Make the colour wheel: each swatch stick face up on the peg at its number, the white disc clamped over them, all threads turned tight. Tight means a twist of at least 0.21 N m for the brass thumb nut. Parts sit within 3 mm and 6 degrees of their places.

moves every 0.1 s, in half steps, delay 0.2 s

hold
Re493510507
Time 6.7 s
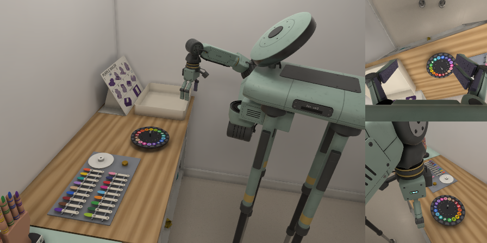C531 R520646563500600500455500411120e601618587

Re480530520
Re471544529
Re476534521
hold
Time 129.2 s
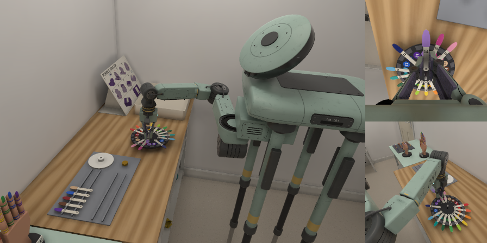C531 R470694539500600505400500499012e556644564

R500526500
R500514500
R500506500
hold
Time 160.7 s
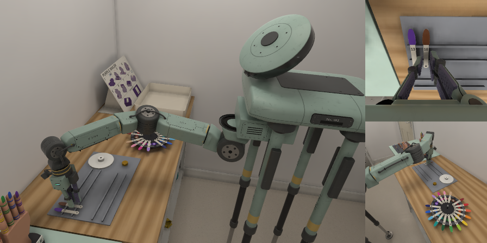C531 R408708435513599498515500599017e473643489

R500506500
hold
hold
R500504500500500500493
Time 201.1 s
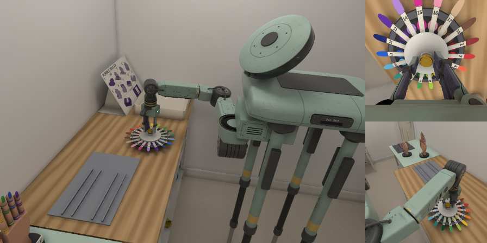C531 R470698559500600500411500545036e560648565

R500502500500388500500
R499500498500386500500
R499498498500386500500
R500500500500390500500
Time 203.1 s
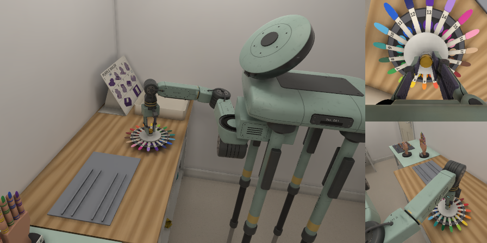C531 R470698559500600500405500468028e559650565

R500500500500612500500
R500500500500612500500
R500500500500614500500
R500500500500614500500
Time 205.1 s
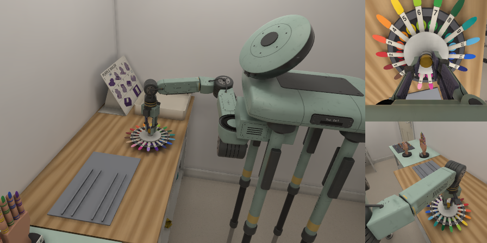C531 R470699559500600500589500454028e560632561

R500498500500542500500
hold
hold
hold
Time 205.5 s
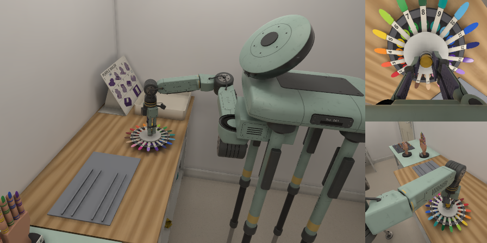C531 R470699559500600500547500412028e560628560

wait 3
R500496500
hold
hold
R500496500500484500510
R500496500500464500508e502516506
R500496500500432500500
R500502500500406500500
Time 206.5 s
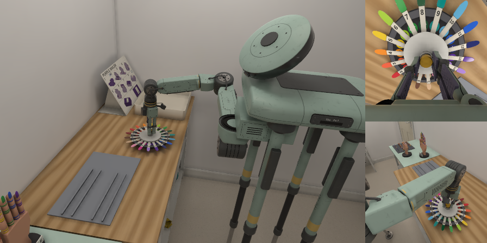C531 R470699559500600500547500412028e560628560

R500502500500390500500
R500500500500388500500
R500500500500384500500
R500502500500386500500
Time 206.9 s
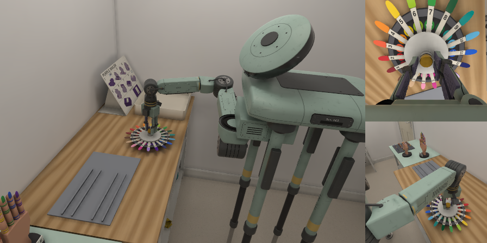C531 R470698559500600500584500445036e560633562

R500500500500386500500
R502500499500388500500
R500500500500386500500
R500500500500386500500
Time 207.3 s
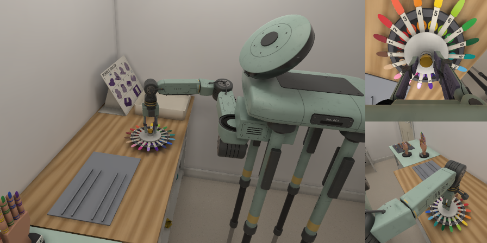C531 R470698559500600500594500533036e560637563

R499500498500386500500
R500500500500384500500
R500500500500384500500e501524504
R500502500500386500500
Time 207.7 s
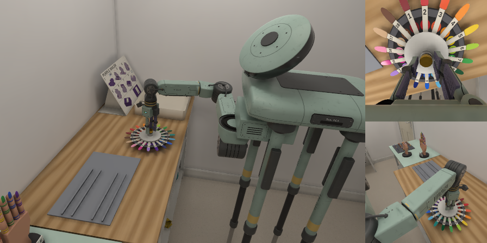C531 R470698559500600500550500586036e560641564

R500500500500386500500
R500500500501386502500
R500500500500386500500
R500500500500386500500
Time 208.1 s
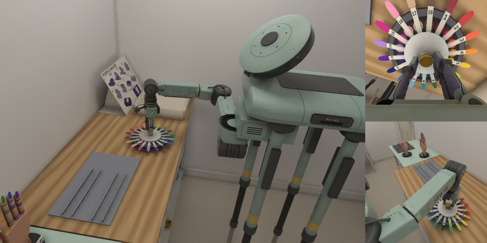C531 R470698559500600500462500592036e560646564

R500500500500388500500
R500500500500388500500
R500500500500388500500
R500500500500384500500
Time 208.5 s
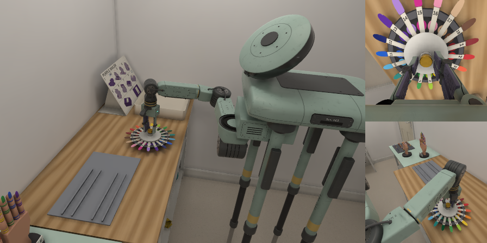C531 R470698559500600500406500535036e560648565

R500500500500384500500
R500500500500386500500
R500500500501388502500
R500500500501390502500
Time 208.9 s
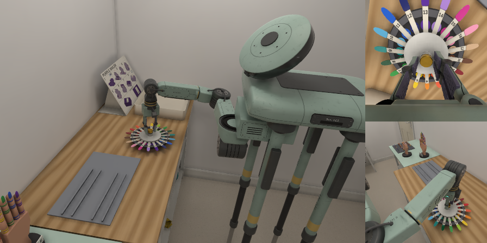C531 R470698559500600500406500466036e559651565

R500500500500408500500
R500500500500428500500
R500500500500458500500
hold
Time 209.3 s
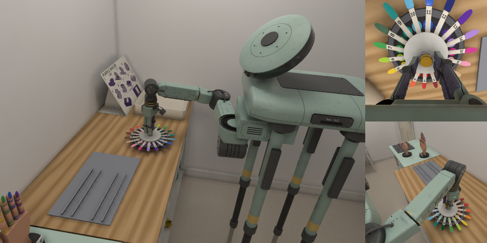C531 R470698559500600500464500407036e559653565

hold
hold
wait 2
R500502500
hold
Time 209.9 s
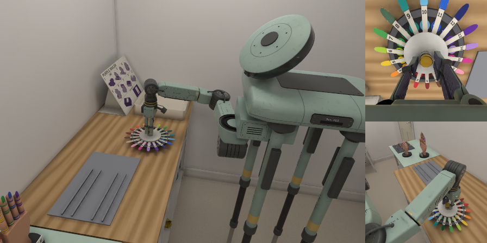C531 R470698559500600500481500402036e559653565

hold
hold
R500502500500514500488
R500502500500534500500e496508501
R500502500500568500500
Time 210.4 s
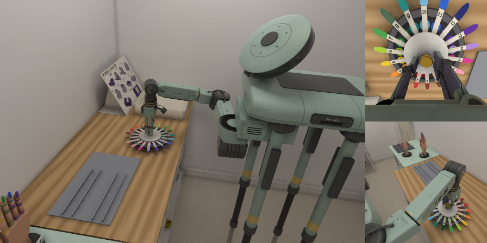C531 R470698559500600500481500402036e559653565

R499502498500596500500
R500502500500610500500
R500502500500614500500
R500500500500614500500
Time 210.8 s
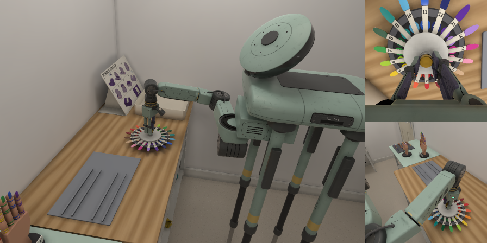C531 R470698559500600500442500419028e559653565

R500500500499614498500
R500500500499616498500
R500500500500616500500
R500500500500614500500
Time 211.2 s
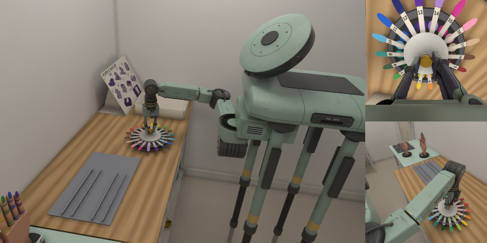C531 R470699559500600500401500486028e559651565

R500500500500608500500
R500500500500586500500
R500500500500558500500
R500500500500540500500
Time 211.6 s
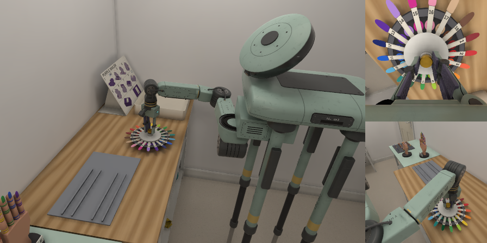C531 R470699559500600500421500561028e560648565

R500500500500538500500
R500500500500538500500
R500500500500542500500
R500500500500568500500
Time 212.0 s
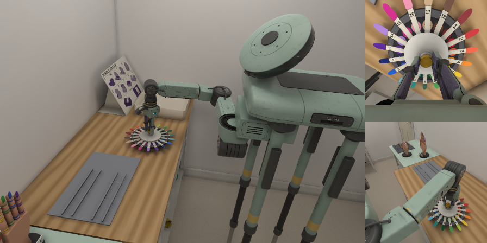C531 R470699559500600500444500583028e560647565

R500500500500596500500
R500500500500608500500
R500500500500612500500
R500500500500614500500
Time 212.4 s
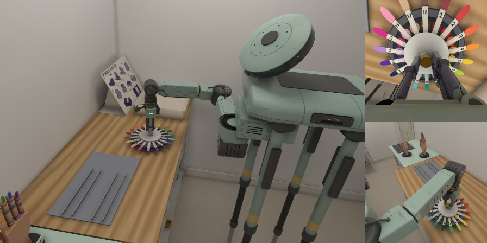C531 R470699559500600500492500600028e560645564

R500500500498614501500
R500500500498614501500
R502500499498612501500e502488496
R502500499500616500500
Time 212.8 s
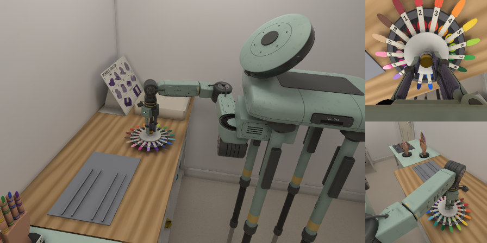C531 R470699559500600500567500574028e560641564

R500500500500612500500
R500500500500612500500
R500500500498614501500
R500500500498616501500
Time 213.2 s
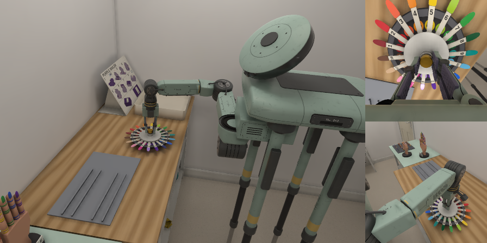C531 R470699559500600500599500513028e560637563

R500500500500610500500
R500498500500592500500e498480494
R500498500500570500500
R500498500500542500500
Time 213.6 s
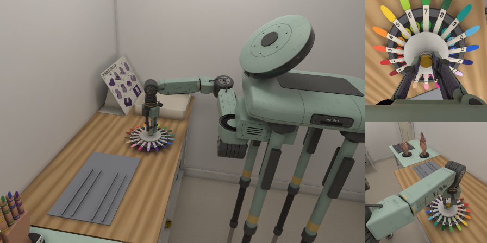C531 R470699559500600500572500430028e560632561

hold
hold
hold
hold
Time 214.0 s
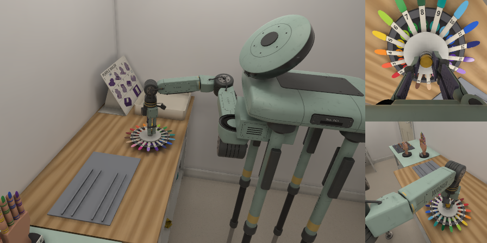C531 R470699559500600500545500411028e560630561

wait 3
R500496500500484500510
R500496500500464500508
R500498500500432500500
R500502500500406500500
R500502500500390500500
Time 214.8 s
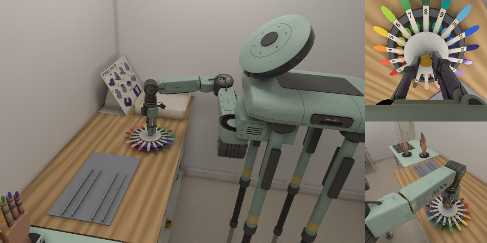C531 R470698559500600500551500414030e560630561

R500500500500388500500e501532509
R502500499500386500500
R500500500500384500500
R500500500500386500500
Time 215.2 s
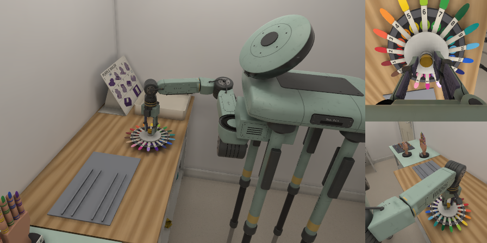C531 R470698559500600500596500474036e561635562

R500500500500386500500
R500500500500386500500
R499500498500384500500
R500500500501386502500
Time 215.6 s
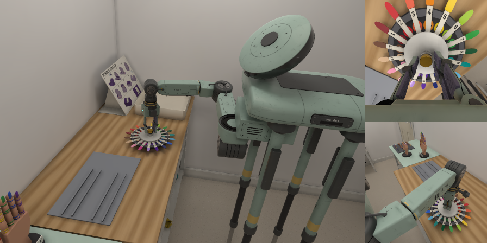C531 R470698559500600500590500543036e560640563

R500502500501388502500
R500500500500386500500
R500500500502388499500
R500500500500386500500
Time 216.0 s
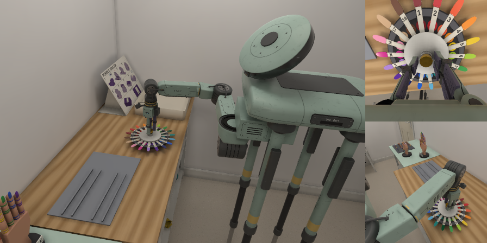C531 R470698559499600500520500598036e560644564

R500500500500386500500
R500500500500384500500
R500500500500384500500
R500500500500388500500
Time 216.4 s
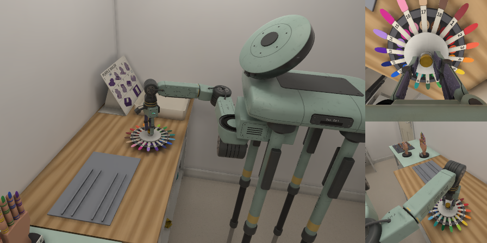C531 R470698559500600500444500583036e560647565

R500500500500388500500
R500500500500386500500
R500500500500386500500
R500500500500386500500
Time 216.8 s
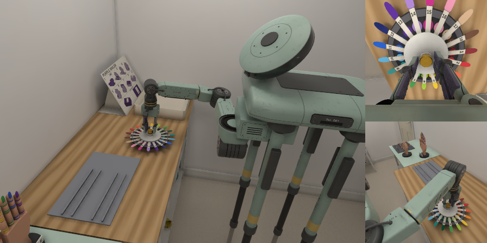C531 R470698559500600500401500516036e559649565

R500500500501384502500e501518502
R500500500501388502500
R500500500500390500500
R500500500502404499500
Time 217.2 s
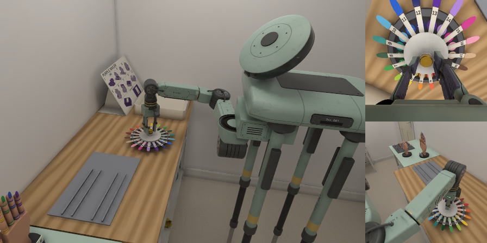C531 R470698559500600500415500447036e559652565

R500500500500426500500
R500500500500458500500
hold
hold
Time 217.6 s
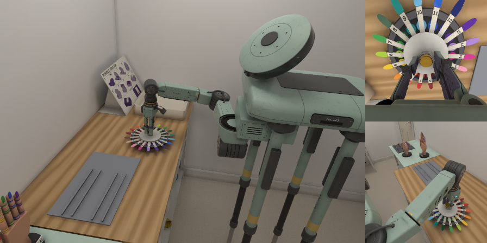C531 R470698559500600500476500403036e559654565

hold
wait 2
R500502500
hold
hold
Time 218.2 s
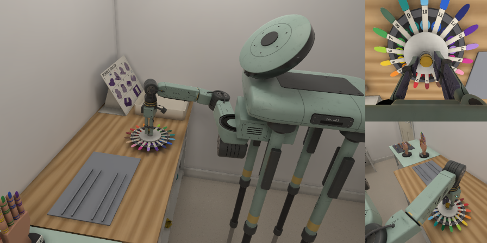C531 R470698559500600500482500402036e559654565

hold
R500502500500514500488
R500502500500534500500
R500502500500568500500
R500500500500596500500e505462497
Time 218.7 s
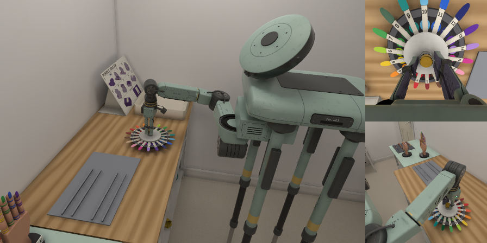C531 R470699559500600500479500402036e559654565

R500500500500610500500
R500500500500612500500
R500500500500614500500
R500500500500616500500
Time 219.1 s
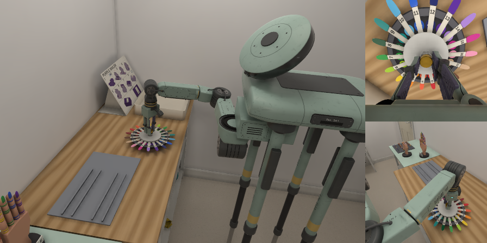C531 R470699559500600500427500431028e560649565

R500500500500614500500
R500500500500616500500
R500500500500614500500
R500500500500612500500
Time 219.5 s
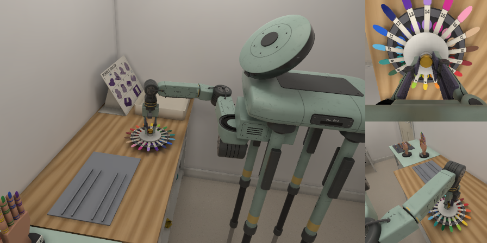C531 R470699559500600500400500506028e560645564

R500500500500614500500
R500500500500614500500
R500500500500616500500
R500500500498610501500
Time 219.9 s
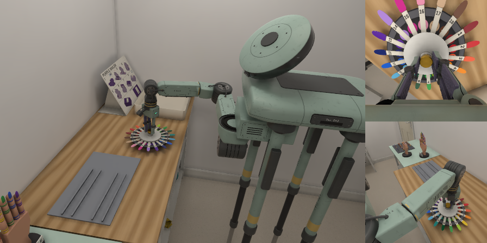C531 R470699559500600500428500569028e560642564

R500500500498582501500e500498500
R500500500500558500500
R500500500499542498500
R500500500500538500500
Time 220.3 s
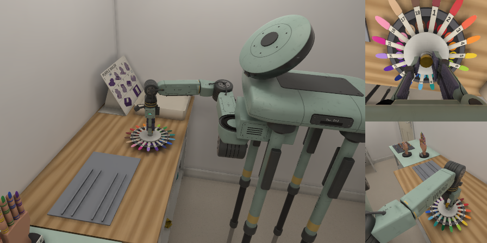C531 R470699559499600500503500600028e561638563

R500498500500536500500
R500498500500542500500
R500498500500568500500
R500498500500596500500
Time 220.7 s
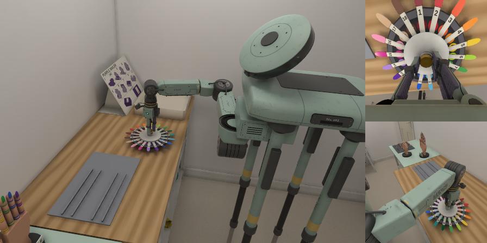C531 R470699559500600500528500596028e560637563

R500498500500608500500e499484496
R500498500498614501500
R500498500498612501500
R500498500500614500500
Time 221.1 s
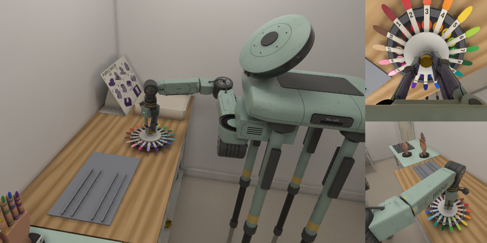C531 R470699559500600500574500567028e560634562

R500498500500612500500e498482494
R500498500500608500500e501492497
R500498500500584500500e501506502
R500498500500556500500e502518506
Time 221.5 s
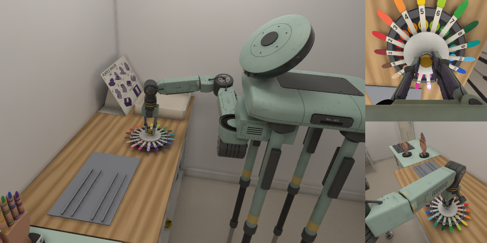C531 R470699559500600500600500494028e560630561

R500498500500540500500
R500498500500538500500
R500498500500538500500
R500498500500540500500
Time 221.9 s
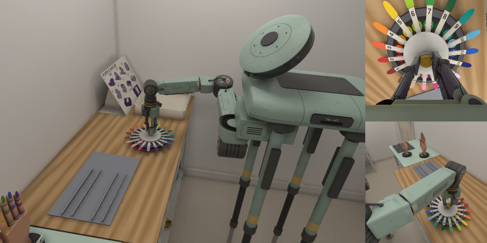C531 R470699559500600500580500440028e560632561

R500498500500548500500
R500498500500552500500
R500498500500536500500
hold
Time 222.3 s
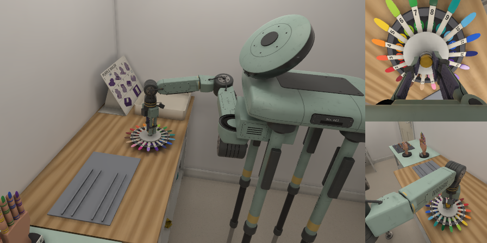C531 R470699559500600500562500422028e560629560

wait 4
R500496500
hold
hold
R500496500500486500510
R500496500500464500508
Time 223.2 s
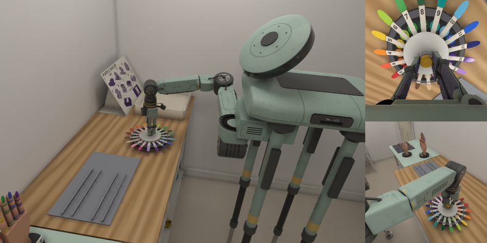C531 R470699559500600500545500411028e560628560

R502496499500432500500e503524508
R502500499500404500500
R500502500500392500500
R500502500500386500500
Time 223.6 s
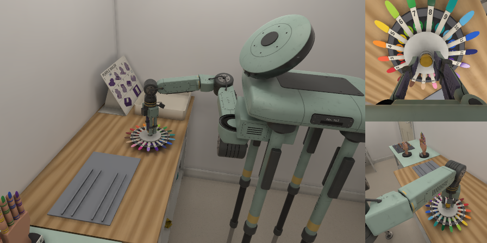C531 R470698559500600500566500425036e560630561

R500502500500388500500
R500500500500386500500
R500500500500386500500
R500500500500388500500
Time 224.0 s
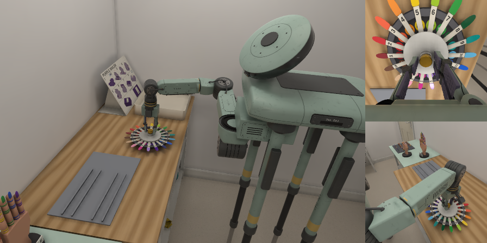C531 R470699559500600500600500494036e561636562

R500500500500386500500
R500500500500386500500
R499502498500386500500
R500500500500386500500
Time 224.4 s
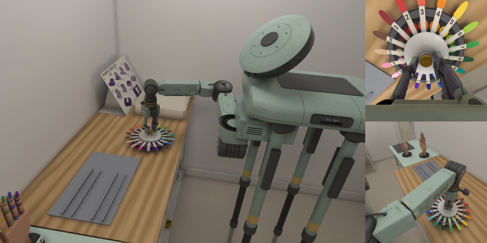C531 R470699559500600500580500560036e560640563

R500500500500384500500
R500500500500386500500
R500500500500388500500
R500500500500386500500
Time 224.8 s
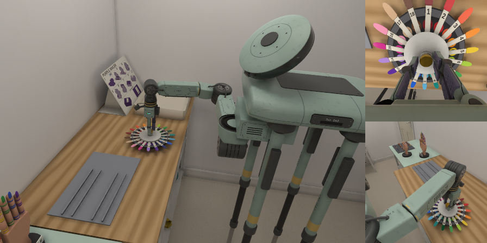C531 R470699559500600500500500600036e560644564

R500500500500388500500
R500500500500386500500
R500500500500388500500
R500500500500386500500
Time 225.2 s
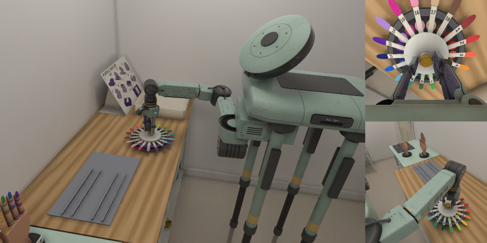C531 R470699559500600500428500569036e560647565

R500500500500388500500e497520502
R500500500500386500500
R500500500500388500500
R500500500501386502500
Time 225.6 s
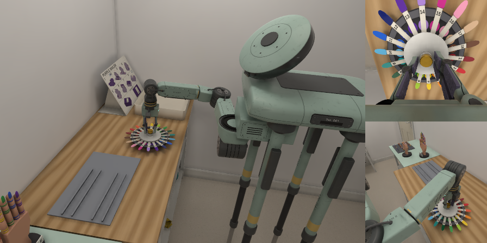C531 R470698559500600500400500496036e559650565

R500500500500386500500
R500500500500390500500
R500500500500408500500
R500500500500428500500
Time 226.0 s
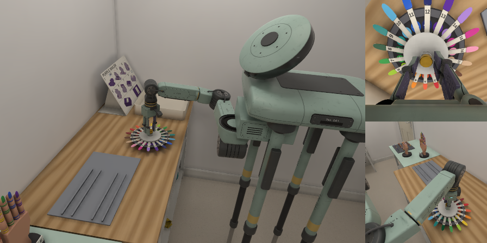C531 R470699559500600500434500425036e559652565

R500500500500460500500
R500500500500484500500
hold
R500500500
